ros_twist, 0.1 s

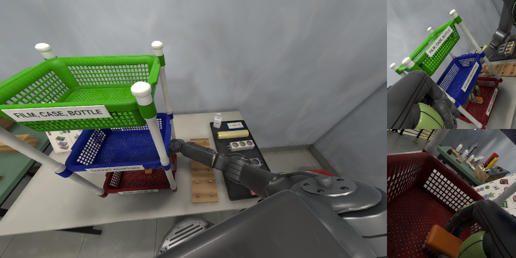R 483 77 35, 10 35 -93, 26 89 36, 31, tips 15 21 124, 24 68 125, 6 68 125, -10 42 56, -22 42 51. L 198 423 500, 15 -27 -95, -48 82 -30, 0, tips 21 -44 80, 17 -48 124, 6 -44 74, -10 -40 66, -22 -39 59. Base. Head -22 48. Camera 94 -27 691, 62 -25 -74, -38 -93 0

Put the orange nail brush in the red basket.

right_twist: {linear: {x: 0.000, y: 0.000, z: 0.000}, angular: {x: 0.00, y: 0.00, z: 0.00}}
right_gripper: {position: 0.017}
right_thumb: {thumb_x: 0.000, thumb_y: 0.000, thumb_z: 0.000}
right_index: {index_x: 0.000, index_y: 0.000, index_z: 0.000}
right_middle: {middle_x: 0.000, middle_y: 0.000, middle_z: 0.000}
right_ring: {ring_x: 0.000, ring_y: 0.000, ring_z: 0.000}
right_little: {little_x: 0.000, little_y: 0.000, little_z: 0.000}
left_twist: {linear: {x: 0.000, y: 0.000, z: 0.000}, angular: {x: 0.00, y: 0.00, z: 0.00}}
left_gripper: {position: 0.000}
left_thumb: {thumb_x: 0.000, thumb_y: 0.000, thumb_z: 0.000}
left_index: {index_x: 0.000, index_y: 0.000, index_z: 0.000}
left_middle: {middle_x: 0.000, middle_y: 0.000, middle_z: 0.000}
left_ring: {ring_x: 0.000, ring_y: 0.000, ring_z: 0.000}
left_little: {little_x: 0.000, little_y: 0.000, little_z: 0.000}
cmd_vel: {linear: {x: 0.000, y: 0.000}, angular: {z: 0.00}}
head: {pan: 0.00, tilt: 0.00}
